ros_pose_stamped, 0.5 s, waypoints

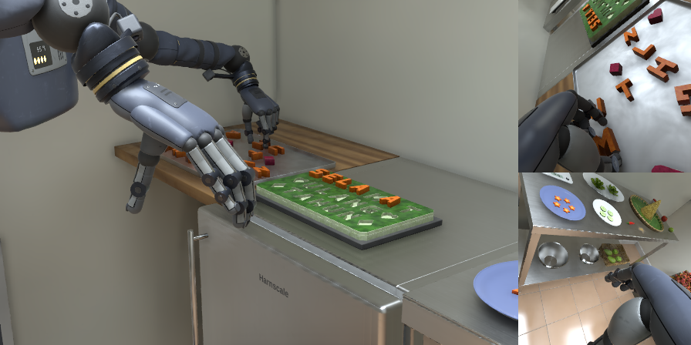R 473 -386 252, 0 0 -100, 100 0 0, 96, tips 15 -12 123, 21 106 124, 4 106 125, -13 107 122, -28 104 102. L 307 704 26, 0 0 -100, -77 63 0, 28, tips 15 -17 124, 15 -77 126, 7 -44 74, -9 -40 66, -21 -39 59. Base. Camera 696 -1068 510, -20 93 -30, 98 21 -2
right_pose: {position: {x: 0.4728, y: -0.3864, z: 0.2516}, orientation: {x: 0.707, y: 0.707, z: 0.000, w: 0.000}}
right_gripper: {position: 0.0960}
right_thumb: {thumb_x: 0.0149, thumb_y: -0.0120, thumb_z: 0.1231}
right_index: {index_x: 0.0211, index_y: 0.1057, index_z: 0.1242}
right_middle: {middle_x: 0.0039, middle_y: 0.1063, middle_z: 0.1253}
right_ring: {ring_x: -0.0125, ring_y: 0.1067, ring_z: 0.1216}
right_little: {little_x: -0.0282, little_y: 0.1044, little_z: 0.1022}
left_pose: {position: {x: 0.3073, y: 0.7039, z: 0.0255}, orientation: {x: -0.429, y: 0.903, z: -0.002, w: 0.000}}
left_gripper: {position: 0.0280}
left_thumb: {thumb_x: 0.0148, thumb_y: -0.0172, thumb_z: 0.1244}
left_index: {index_x: 0.0149, index_y: -0.0766, index_z: 0.1258}
left_middle: {middle_x: 0.0066, middle_y: -0.0438, middle_z: 0.0743}
left_ring: {ring_x: -0.0095, ring_y: -0.0398, ring_z: 0.0658}
left_little: {little_x: -0.0211, little_y: -0.0386, little_z: 0.0594}
base: {forward: 0.0000, left: 0.0000, turn_left: 0.000}

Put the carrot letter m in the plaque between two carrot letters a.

right_pose: {position: {x: 0.4729, y: -0.3864, z: 0.2517}, orientation: {x: 0.707, y: 0.707, z: 0.000, w: 0.000}}
left_pose: {position: {x: 0.3068, y: 0.7047, z: 0.0246}, orientation: {x: -0.429, y: 0.903, z: -0.001, w: 0.000}}
left_gripper: {position: 0.0165}
left_thumb: {thumb_x: 0.0149, thumb_y: -0.0248, thumb_z: 0.1245}
left_index: {index_x: 0.0150, index_y: -0.0663, index_z: 0.1258}
left_middle: {middle_x: 0.0066, middle_y: -0.0438, middle_z: 0.0744}
left_ring: {ring_x: -0.0096, ring_y: -0.0400, ring_z: 0.0650}
left_little: {little_x: -0.0207, little_y: -0.0388, little_z: 0.0589}
base: {forward: -0.0002, left: 0.0000, turn_left: 0.000}
